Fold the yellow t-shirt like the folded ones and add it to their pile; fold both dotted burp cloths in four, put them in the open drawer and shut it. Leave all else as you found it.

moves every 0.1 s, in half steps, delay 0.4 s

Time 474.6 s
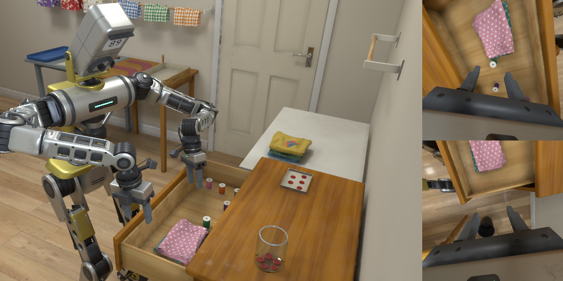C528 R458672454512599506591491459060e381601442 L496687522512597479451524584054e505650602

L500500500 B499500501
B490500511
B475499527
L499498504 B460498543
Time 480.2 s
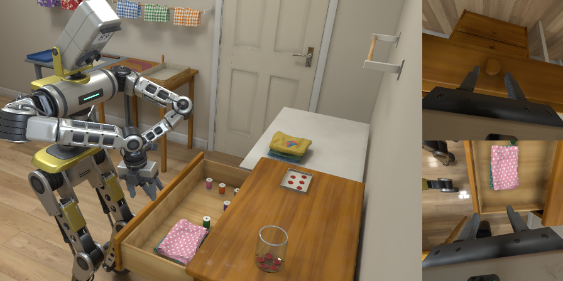C528 R457672479511599508596491475060e384601455 L460721546558577473542500591052e480644598

hold
hold
L500500500500500500494
hold
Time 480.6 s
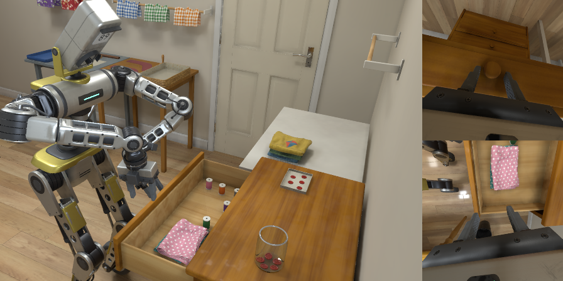C528 R457672479511599508596491475060e384601455 L462722546558577473542500591052e480644598

L500500500500500500494
hold
L500500502500500500494
hold
L501500504502498500494
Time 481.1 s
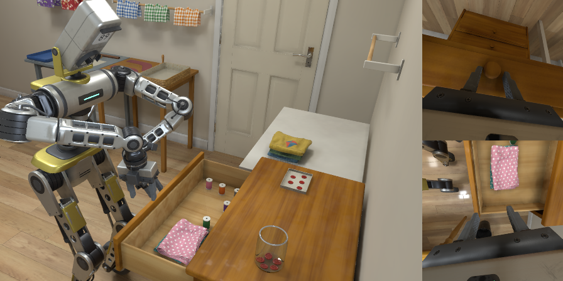C528 R457672479511599508596491475060e384601455 L461722545558577473542500591040e480644598

hold
hold
hold
hold
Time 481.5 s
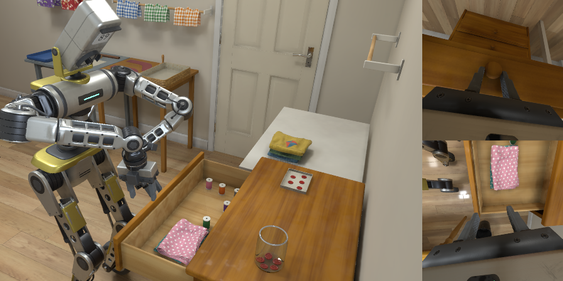C528 R457672479511599508596491475060e384601455 L461722545558577472543501590037e479644597

hold
L503500503
L507500503
L510500500
L516500498
L525500494
L535500490
L540500487
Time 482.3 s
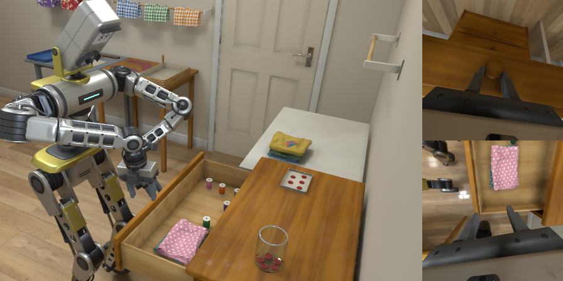C528 R457672479511599508596491475060e384601455 L461722545558577473542500591037e480644598

L544500484
L549500483
L553500480
L557500479
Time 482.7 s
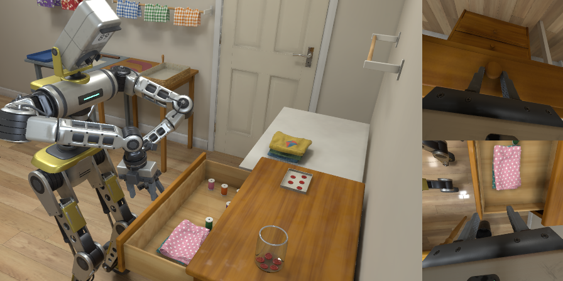C528 R457672479511599508596491475060e384601455 L465722543557577473542500591037e480642599

L560500476
L564500475
L564500475
L564500475
